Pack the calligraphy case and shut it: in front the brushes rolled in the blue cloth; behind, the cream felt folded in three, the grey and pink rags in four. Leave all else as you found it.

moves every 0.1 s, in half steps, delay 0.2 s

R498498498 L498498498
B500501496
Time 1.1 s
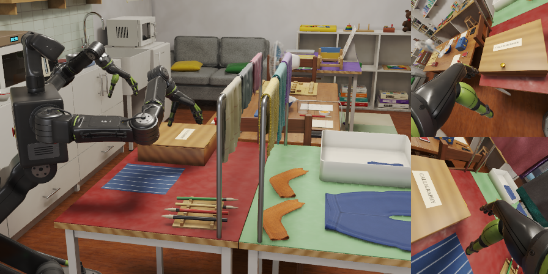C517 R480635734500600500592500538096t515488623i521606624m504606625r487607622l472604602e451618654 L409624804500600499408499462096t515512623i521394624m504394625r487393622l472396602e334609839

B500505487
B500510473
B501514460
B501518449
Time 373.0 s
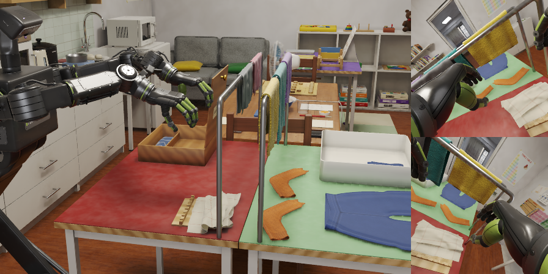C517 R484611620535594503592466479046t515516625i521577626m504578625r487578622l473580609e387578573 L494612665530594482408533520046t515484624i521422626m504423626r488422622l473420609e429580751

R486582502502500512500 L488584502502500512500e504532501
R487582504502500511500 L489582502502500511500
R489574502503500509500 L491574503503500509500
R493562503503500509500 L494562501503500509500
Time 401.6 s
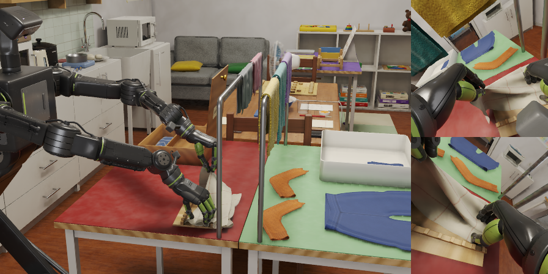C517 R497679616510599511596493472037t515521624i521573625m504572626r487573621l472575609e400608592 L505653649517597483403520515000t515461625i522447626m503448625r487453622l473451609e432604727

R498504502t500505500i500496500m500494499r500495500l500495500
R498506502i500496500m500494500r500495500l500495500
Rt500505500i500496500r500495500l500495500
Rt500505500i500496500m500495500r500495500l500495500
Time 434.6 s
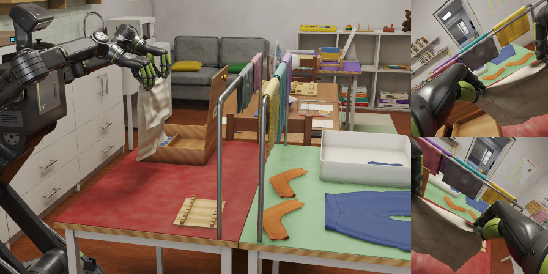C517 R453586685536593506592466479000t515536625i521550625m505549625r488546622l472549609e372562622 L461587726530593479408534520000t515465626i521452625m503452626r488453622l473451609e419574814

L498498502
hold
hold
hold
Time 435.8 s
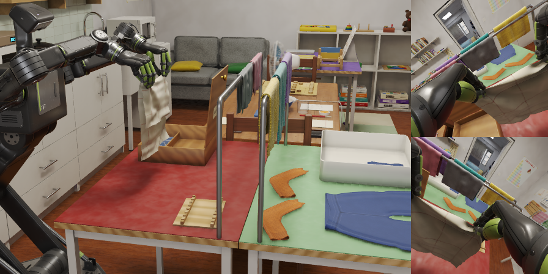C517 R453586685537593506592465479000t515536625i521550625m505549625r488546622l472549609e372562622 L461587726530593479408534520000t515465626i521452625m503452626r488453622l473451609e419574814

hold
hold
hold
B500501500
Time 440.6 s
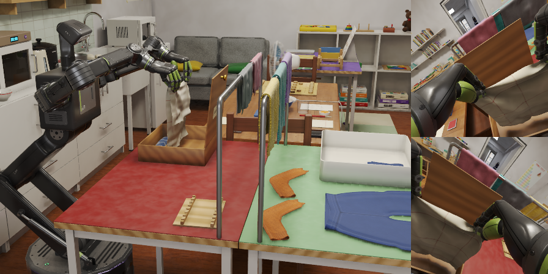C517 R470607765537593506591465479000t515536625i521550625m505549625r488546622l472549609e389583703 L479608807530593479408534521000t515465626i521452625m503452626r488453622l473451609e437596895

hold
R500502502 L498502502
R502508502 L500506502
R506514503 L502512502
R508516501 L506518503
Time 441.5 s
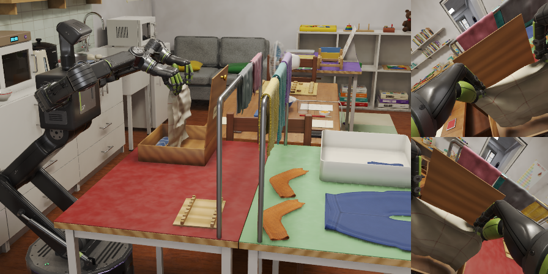C517 R473612766536593506591466479000t515536625i521550625m505549625r488546622l472549609e391585703 L480613807530593479408535521000t515465626i521452625m503452626r488453622l473451609e437599896

R523528494499500494500 L525528494499500496500
R526530492 L530530493499500496500
R530530493499500496500 L532532493499500496500
R530530493499500494500 L530530493499500494500
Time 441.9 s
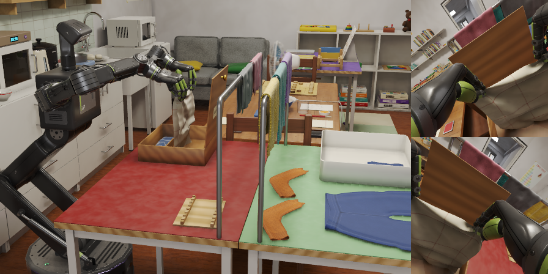C517 R479619765539592506591463480000t515536625i521550625m505549625r488546622l472549609e394590703 L486620806533592478409537520000t515465626i521452625m503452626r488453622l473451609e438604896

R528530492499500494500 L530530493
R525530494499500496500 L528528492499500496500
R525528494499500496500 L527528494499500496500
R525528494 L527528494499500496500e503510494
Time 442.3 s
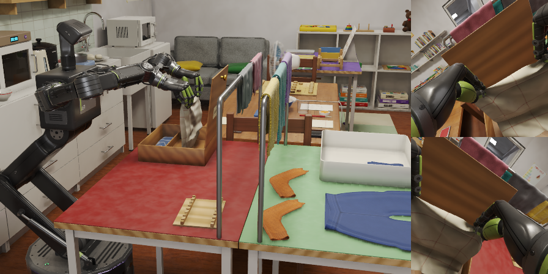C517 R486626763542591505589460480000t515536625i521550625m505549625r488546622l472549609e397594704 L493627804535591478411540520000t515465626i521452625m503452626r488453622l473451609e439608894

R523530494501500496500 L525528494499500496500e503510494
R523528494499500496500 L525526494e506520489
R523528494499500496500 L525528494501500496500e506524487
R525526494 L525528494e504516490
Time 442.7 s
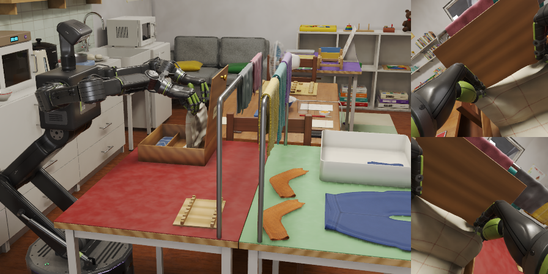C517 R492632762544590505588457480000t515537625i521550625m505549625r488546622l472549609e399598705 L499633803538590477412543520000t515465626i521452625m503452626r488453622l473451609e440612893

R521528495500500498500e511518508 L523528496499500496500
R517516495499500496500 L519516495
R511510498 L513512496
R506512499 L507510497
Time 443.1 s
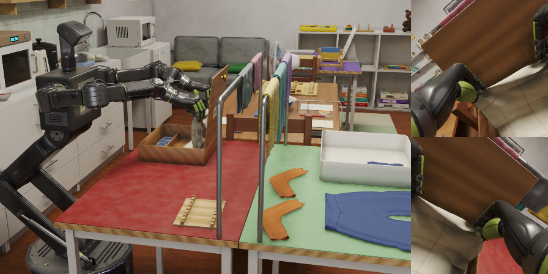C517 R498638760546588504587455481000t515537625i521550625m505549625r488546622l472549609e401602706 L506640801540588476413545520000t515465626i521452625m503452626r488453622l473451609e441614891

R502502498 L502502500
hold
R498498500
hold
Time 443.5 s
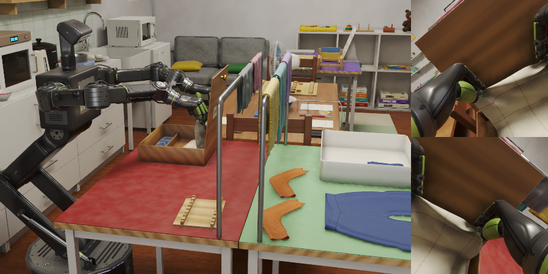C517 R499640760547588504587455481000t515537625i521550625m505549625r488546622l472549609e402603706 L507642801540588476413545520000t515465626i521452625m503452626r488453622l473451609e441615890

hold
hold
R496496501 L496496499
R487486504 L488486502
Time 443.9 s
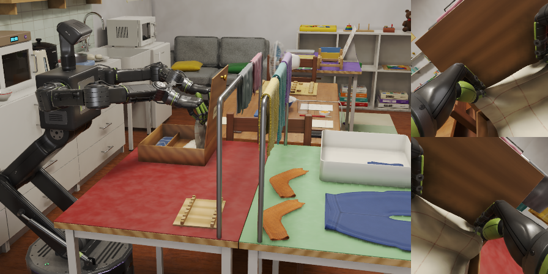C517 R499640760547588504587455481000t515537625i521550625m505549625r488546622l472549609e402603707 L507642801540588476413545520000t515465626i521452625m503452626r488453622l473451609e441615890

R475472506502502502500 L475472506
R462458510 L462458512502498502500
R453450513501500504500 L451450512501500504500
R449444514501500506500 L447446514501500506500
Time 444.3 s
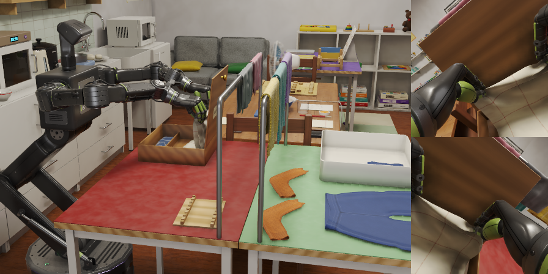C517 R496637761546589504587456480000t515537625i521550625m505549625r488546622l472549609e400600705 L503638802540589477413545520000t515465626i521452625m503452626r488453622l473451609e440613892

R449442516501500506500 L445444513501500506500
R447440516501500506500 L443442515501500506500
R447442514501500506500 L443442515503500507500
R447444514501500506500 L445442513503500507500
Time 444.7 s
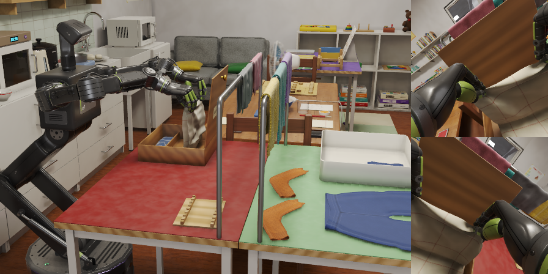C517 R485625764543590505589459479000t515537625i521550625m505549625r488546622l472549609e396592704 L492626805537590477411541520000t515465626i521452625m503452626r488453622l473451609e438607896

R449448514501500506500 L447446514501500506500e488462510
R455456513501500506500 L451456512501500504500
R462466510 L458466509501500504500
R468474507502500502500 L466476507501500504500
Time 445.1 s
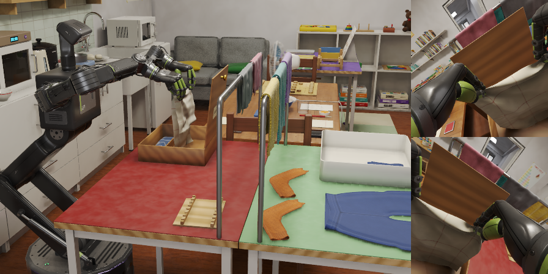C517 R474614767539592506591463479000t515537625i521550625m505549625r488546622l472549609e392586704 L480615808533592478409537520000t515465626i521452625m503452626r488453622l473451609e436599898

R477484504502500502500 L473484506
R485490504 L481490503
R489492502500500502500 L488494502500500502500
L494496501
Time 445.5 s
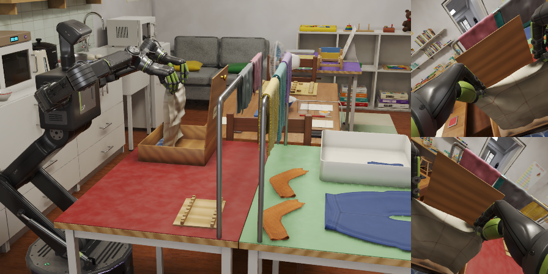C517 R468610768537593506591465479000t515537625i521550625m505549625r488546622l472549609e390584703 L474611810531593479409535520000t515465626i521452625m503452626r488453622l473451609e435597898

hold
hold
hold
hold
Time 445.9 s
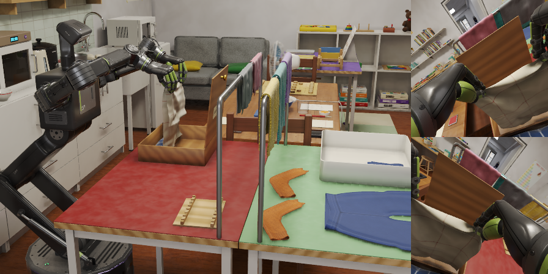C517 R467609769536593506592466479000t515537625i521550625m505549625r488546622l472549609e390583703 L473610810530593479408535520000t515465626i521452625m503452626r488453622l473451609e435597898

hold
L496498497
hold
hold
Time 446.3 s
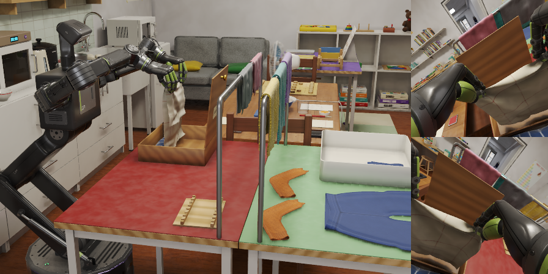C517 R467609769536593506592466479000t515537625i521550625m505549625r488546622l472549609e390583703 L473610810530593479408535520000t515465626i521452625m503452626r488453622l473451609e435597898

hold
R498502500 L500500502
R498506500 L500504502
R498512500 L502512502
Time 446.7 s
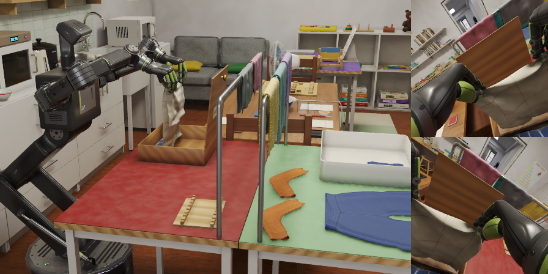C517 R467609769536593506592466479000t515537625i521550625m505549625r488546622l472549609e390583703 L473611809530593479408535520000t515465626i521452625m503452626r488453622l473451609e435597898

R498516500500498500500 L502516500500502500500
R502522498 L506522499
R509528497498500498500e504508499 L512528498500500498500
R517534495 L521534495
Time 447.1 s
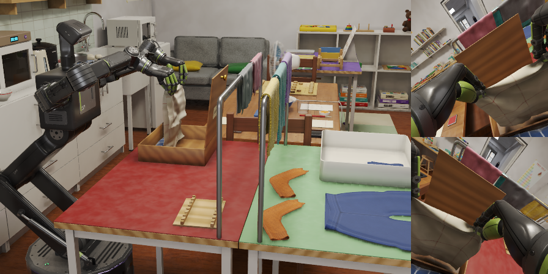C517 R467612768536593506592466480000t515537625i521550625m505549625r488546622l472549609e390585702 L474614810530593479409535521000t515465626i521452625m503452626r488453622l473451609e436599899

R525536494498500498500 L529536495500500498500
R532536493499500496500 L534536493499500496500
R532536493499500494500 L534536491499500494500
R534536491499500494500 L536536492499500494500
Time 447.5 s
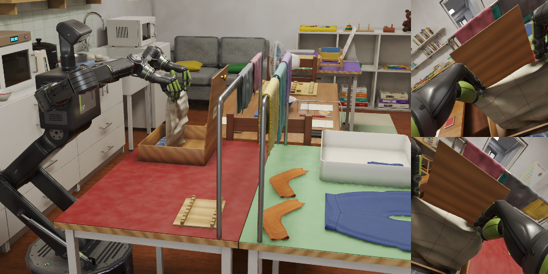C517 R472620767537593505591464480000t515537625i521550625m505549625r488546622l472549609e393589703 L479621809531593479409536521000t515465626i521452625m503452626r488453622l473451609e437604899

R536536490499500494500 L538536490499500494500e505518497
R536536490499500494500 L540536490499500494500
R536536492 L538534490499500494500
R536534492499500496500 L536534492499500496500
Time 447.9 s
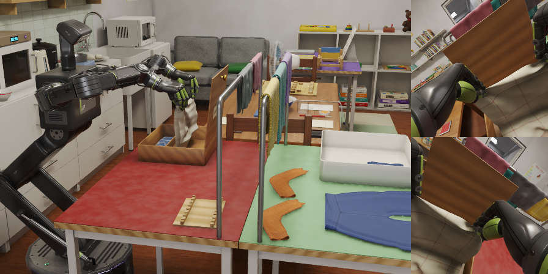C517 R480628765541591505590460480000t515537625i521550625m505549625r488546622l472549609e396595703 L488630807535591478411540521000t515465626i521452625m503452626r488453622l473451609e438609897

R534532491499500494500 L535532494499500496500
R530528493 L532528493499500496500
R523524494 L525522494
R517516495500500498500 L517516495498500498500
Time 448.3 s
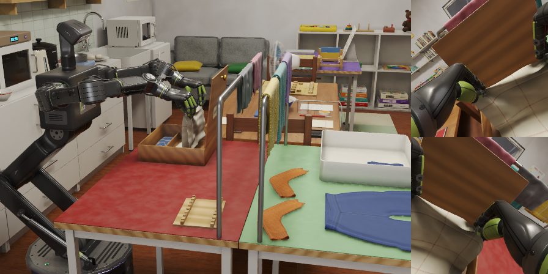C517 R489636763544590504588457480000t515537625i521550625m505549625r488546622l472549609e399600705 L496638805538590478412542521000t515465626i521452625m503452626r488453622l473451609e439614895

R511510498 L511510498
R504504499500500498500 L504504499
hold
hold
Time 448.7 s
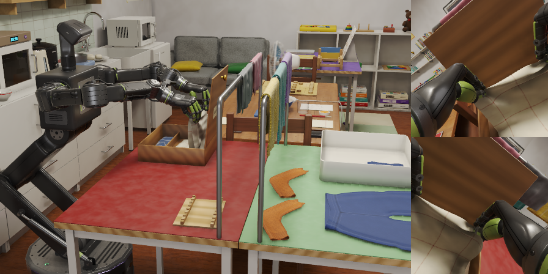C517 R492640763545589504588457480000t515537625i521550625m505549625r488546622l472549609e400602705 L500641804539589477412543520000t515465626i521452625m503452626r488453622l473451609e440616894

hold
hold
hold
R498500500 L498502502
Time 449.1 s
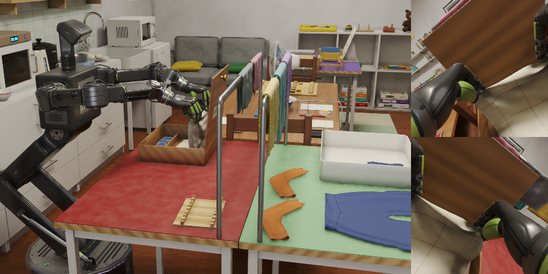C517 R493640763545589504588456480000t515537625i521550625m505549625r488546622l472549609e400602705 L500641804539589477412544520000t515465626i521452625m503452626r488453622l473451609e440616894

R498504500 L498506500500498498500
R498512502 L498512500
R496518501 L496518499
R494524501 L494526501500500502500
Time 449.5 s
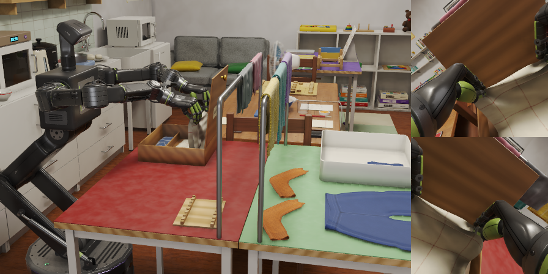C517 R493641763545589504588456480000t515537625i521550625m505549625r488546622l472549609e401603705 L500642804540589477412544520000t515465626i521452625m503452626r488453622l473451609e440617894

R490530500500500502500 L489532502499500504500
R483534503501500504500 L483532503501500504500e497510506
R477534504501500506500 L477534504503500507500e497508508
R475532506501500508500 L475532506503500507500e497510508
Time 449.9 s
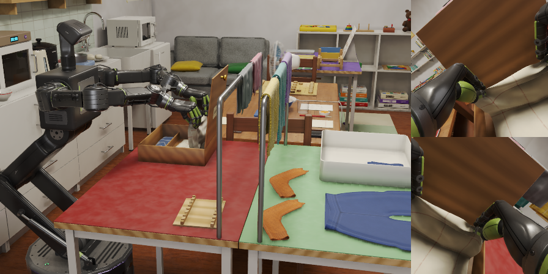C517 R491648763544590504589458480000t515537625i521550625m505549625r488546622l472549609e401606705 L498650804538590477411542520000t515465626i521452625m503452626r488453622l473451609e439620895

R475530506503500509500 L475532506501500508500e497510508
R475522506503500507500 L475524504501500506500
R475518504501500506500 L477518504501500506500
R481514503 L481512503501500504500
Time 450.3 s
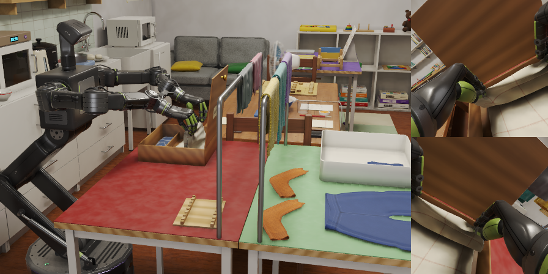C517 R486655764539592505590463480000t515537625i521550625m505549625r488546622l472549609e400608704 L494656805533592478409537520000t515465626i521452625m503452626r488453622l473451609e439621896

R488508502502500502500 L488506502502500502500
R494502501 L494502501
hold
R498498502 L498498502
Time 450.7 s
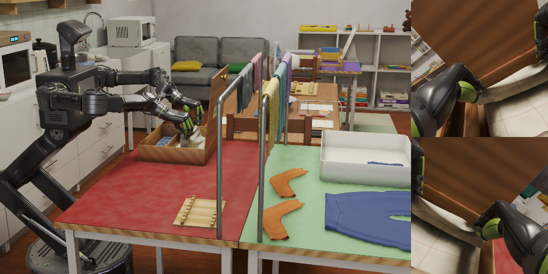C517 R483658765537593506591465479000t515537625i521550625m505549625r488546622l472549609e400609703 L490659806531593479409535520000t515465626i521452625m503452626r488453622l473451609e438622897

hold
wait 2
R492504501500500502500 L492504501500500502500
R483512503499500504500 L483512503499500504500
R475522504501500506500 L477520504501500506500
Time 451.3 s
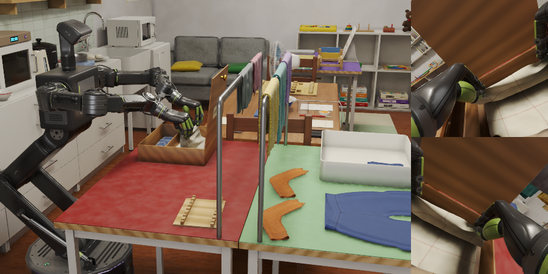C517 R482658765536593506592466479000t515537625i521550625m505549625r488546622l472549609e400609703 L490660806530593479408534521000t515465626i521452625m503452626r488453622l473451609e438622897

R470526507501500506500 L471526505503500507500
R468530507501500508500 L466530507503500509500
R466530509503500509500 L466530507503500509500
R466528507502500511500 L468528507502500511500
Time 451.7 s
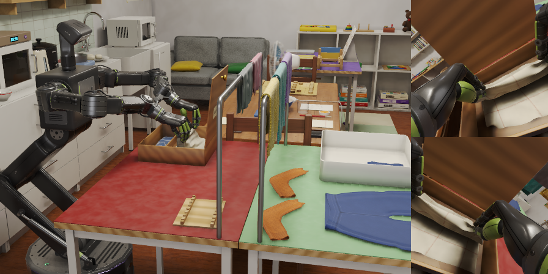C517 R477663766532594507593470479000t515537625i521550625m505549625r488546622l472549609e399611703 L485664807526594480407530521000t515465626i521452625m503452626r488453622l473451609e437625898

R468526507502500511500e500502500 L468526507502500511500
R473522506503500509500 L473522506503500509500
R477516506501500508500 L477518506501500508500
R481510503501500506500 L483512503501500506500
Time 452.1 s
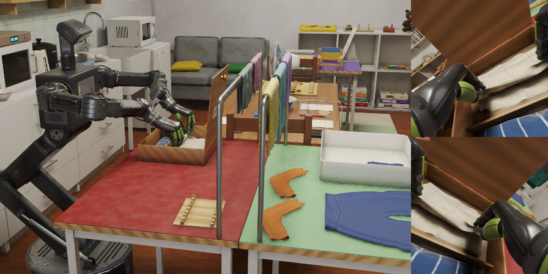C517 R470670768525596508595477478000t515537625i521550625m505549625r488546622l472549609e399613702 L478671809519596482405523521000t515465626i521452625m503452626r488453622l473451609e437627899

R488506502 L488506502501500504500
R494502501500500502500
hold
hold
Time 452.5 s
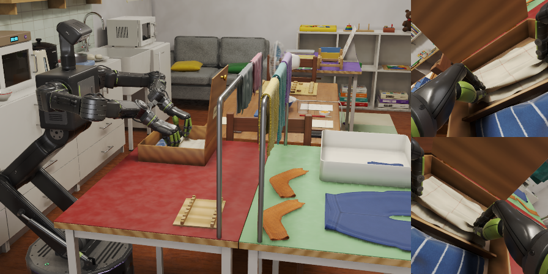C517 R467672768522597509596481478000t515537625i521550625m505549625r488546622l472549609e399613702 L475673809515597482404519521000t515465626i521452625m503452626r488453622l473451609e436628900

hold
Rt502517494i499490496m500498499r500502500l500501500 Lt501481493i499507497m501504497r500499500l499499500
R496498499t501510497i500497499m500502500r500506500l499505500 Lt501487496i499501499m501500498r500496500l499496500
Rt500499499i500508500m499510500r500510500l499510500 L496496501t500499498i500490501m501490499r500489500l499489500
R496496501m500508501r500510500l500507500 L494496501t500498499i500492501m501493500r500492500l500491500
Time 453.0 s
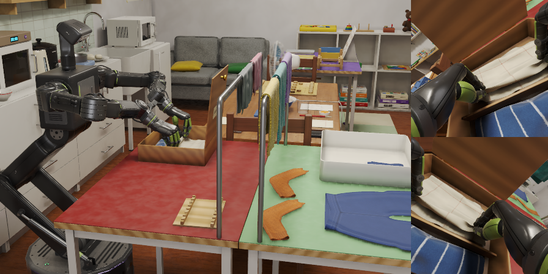C517 R467672768521597509596481479000t515537625i521550626m504550625r488549622l472550609e399613702 L475673809515597482404519521000t515465625i521452625m503451626r488452621l472450609e436628900

R494494501t500493500i500516501m500511501r500508499l500511500 L494494501t500506499i500486500m500487500r500491500l501492500e502490500
R494492501t500494501i500508500m500506501r500507500l501507500 L494494501t500505500i500492499m500494500r500494500l501494500
R492492501t500495501i500505500m500505500r500506500l500507500 L492492501t500506500i500493500m500494500r500493500l500493500
R489490502t500497500i500501499m500503499r500505500l500504500 L489490502t500504500m500497500r500495500l500494500
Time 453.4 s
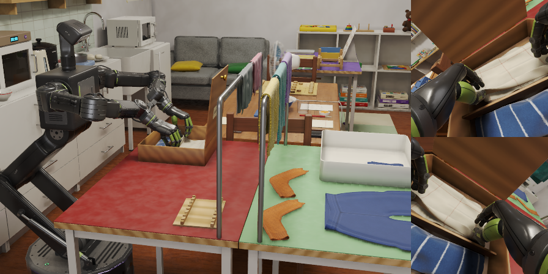C517 R466671769521597509596481479016t515532625i521563626m504562626r488561621l473563609e399613702 L474673810515597482404519521014t515468624i521438625m504438625r488439621l473438609e436626900

R488490502r500503500l500503500 L488488502
R486486502t500497500i500503500m500503500r500503500l500504500 L486486502t500503500i500497500m500497500r500497500l500496500
R485480504i500502500 L485480504
R485474504t500495500i500504500m500505500r500505500l500505500 L485474504t500505500i500495500m500495500r500495500l500495500
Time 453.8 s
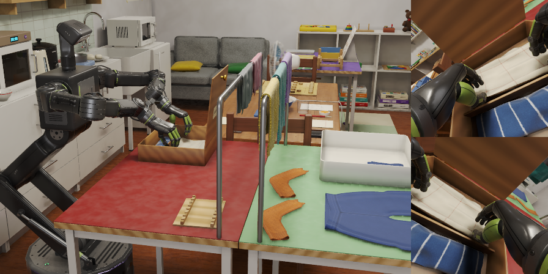C517 R463669769521597509596481478022t515529625i521565625m504565625r488566621l473568609e398612701 L471670810515597482404519521022t515471624i521435626m504435625r488434621l472432609e436625901

R487462504 L487462504l500497500
R489452502t500495500i500504500m500504500r500505500l500504500 L488452502t500506500i500495500m500495500r500495500l500495500
R494452501500500498500t500491500i500509500m500509500r500509500l500509500 L492452501498500498500t500509500i500491500m500491500r500491500l500491500
R496458499501500496500 L496456499499502496500
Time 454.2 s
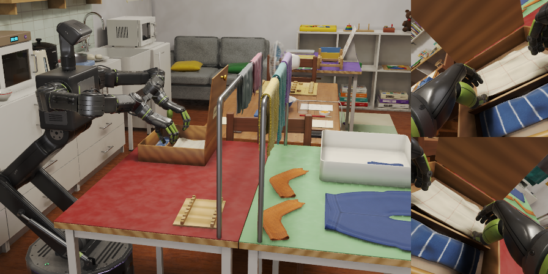C517 R461662770521597509596481478030t515524625i521569625m504570625r488570621l473572609e397608701 L469663811515597482404519521031t515476624i521430626m504430625r488430621l472428609e436622902

R498450500499500492500 L498448500499500492500
R500436500498500489500 L498436500498500489500e502466502
R500426500498500489500 L498426500498500489500
R500422498500500490500e486460498 L500420500498500489500
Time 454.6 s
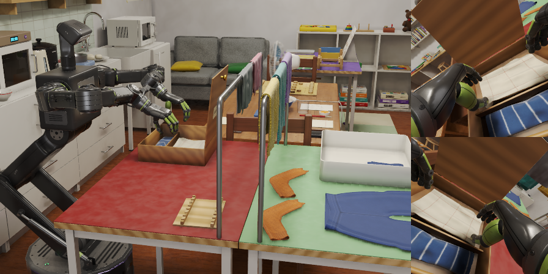C517 R461651770527596508595476479045t515517625i521577625m504578625r488578621l473580609e395603700 L469652811521596481405524521046t515483624i521423626m504423625r487422621l472420609e436617902

R502422498498500489500 L500418498498502489500
R504420499498498488500 L502418498498500489500
R505422497498500489500 L505420497496500489500
R505422493498500489500 L505420495496500487500
